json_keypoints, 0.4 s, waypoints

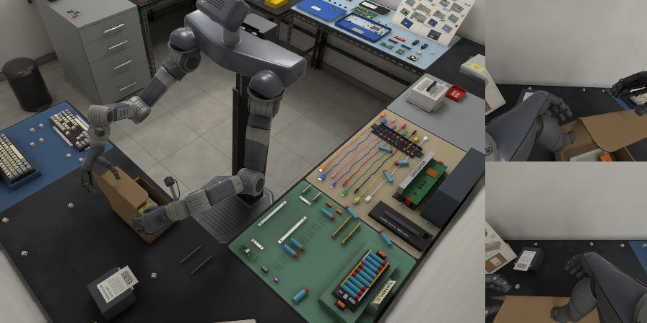R 637 -36 1036, -1 63 -78, 94 -25 -21, 75, tips 15 2 124, 21 92 125, 4 92 125, -13 92 122, -28 93 108. L 620 132 991, 0 -77 -64, -100 0 1, 25, tips 15 -27 124, 24 -67 125, 4 -67 125, -13 -68 122, -27 -70 109. Base. Camera 937 832 2075, -51 -42 -75, -67 75 3
{"right": {"points": [638.4, -111.2, 1129.5, 592.1, -24.1, 1046.1, 682.0, -48.0, 1025.7], "thumb": [14.7, 1.6, 124.0], "index": [21.2, 91.8, 124.9], "middle": [3.9, 91.8, 125.2], "ring": [-12.8, 92.5, 121.8], "little": [-27.8, 92.7, 108.0]}, "left": {"points": [620.7, 223.9, 1067.3, 597.5, 131.7, 990.7, 642.7, 131.7, 990.4], "thumb": [15.1, -26.7, 124.3], "index": [23.6, -66.9, 125.4], "middle": [4.5, -67.1, 125.1], "ring": [-12.6, -67.8, 121.5], "little": [-27.2, -70.1, 109.3]}, "base": [0.0, 0.0, 0.000]}

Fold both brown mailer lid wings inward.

{"right": {"points": [642.9, -179.6, 1119.5, 598.9, -80.4, 1046.3, 686.0, -124.6, 1008.8], "thumb": [14.7, -3.1, 124.1], "index": [21.2, 96.7, 125.0], "middle": [3.9, 97.3, 125.2], "ring": [-12.8, 98.0, 121.8], "little": [-27.6, 97.8, 105.9]}, "left": {"points": [620.7, 230.2, 1082.1, 592.2, 138.0, 1005.5, 648.0, 137.8, 1005.2], "thumb": [15.2, -20.0, 124.7], "index": [21.3, -73.4, 125.5], "middle": [4.4, -73.3, 125.6], "ring": [-12.6, -74.1, 121.6], "little": [-27.3, -76.2, 109.3]}, "base": [0.0, 0.2, 0.000]}
